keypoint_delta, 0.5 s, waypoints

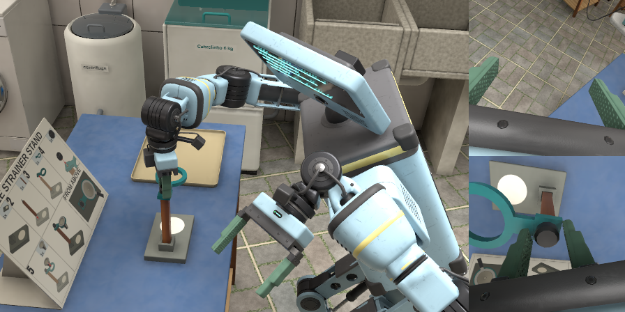R -141 875 1045, 0 100 -4, 28 -4 -96, 38. L 34 700 634, -65 56 -51, -62 1 79, 110. Base. Camera 1091, 2 59 80, 100 -3 0

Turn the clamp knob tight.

R500500500511498464489502537 L500500500 B500500500
